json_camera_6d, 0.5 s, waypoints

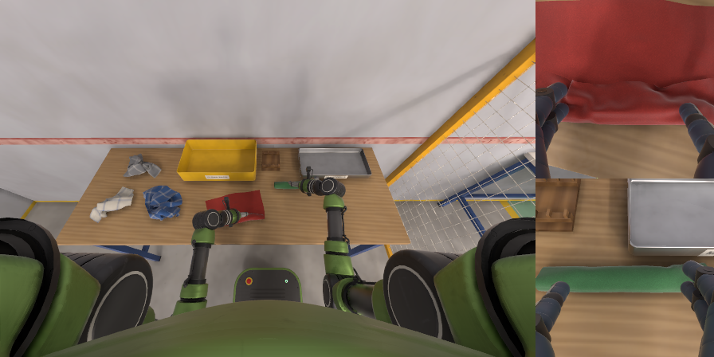R 182 15 911, 1 -14 99, 99 -10 -2, 118, tips 0 -68 146, 12 67 147, -12 67 147. L -170 182 862, -10 19 98, 98 -13 13, 117, tips 0 68 146, 12 -67 147, -12 -67 146. Base. Head 0 58. Camera 881, 0 -53 -85
{"right": {"position": [0.182, 0.015, 0.911], "rotation": [-0.101, -0.985, -0.139, 0.995, -0.099, -0.022], "gripper": 0.118, "thumb": [0.000, -0.068, 0.146], "index": [0.012, 0.067, 0.147], "middle": [-0.012, 0.067, 0.147]}, "left": {"position": [-0.170, 0.182, 0.862], "rotation": [-0.148, -0.974, 0.170, 0.984, -0.127, 0.125], "gripper": 0.117, "thumb": [0.000, 0.068, 0.146], "index": [0.012, -0.067, 0.147], "middle": [-0.012, -0.067, 0.146]}, "base": [0.000, 0.000, 0.000], "head": [-0.001, 1.014]}

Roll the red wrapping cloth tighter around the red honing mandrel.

{"right": {"position": [0.182, 0.015, 0.911], "rotation": [-0.102, -0.985, -0.138, 0.995, -0.099, -0.024], "gripper": 0.118, "thumb": [0.000, -0.068, 0.146], "index": [0.012, 0.067, 0.147], "middle": [-0.012, 0.067, 0.147]}, "left": {"position": [-0.170, 0.175, 0.874], "rotation": [-0.157, -0.973, 0.168, 0.980, -0.133, 0.149], "gripper": 0.117, "thumb": [0.000, 0.068, 0.146], "index": [0.012, -0.066, 0.147], "middle": [-0.012, -0.068, 0.147]}, "base": [0.001, 0.000, 0.000], "head": [-0.001, 1.013]}
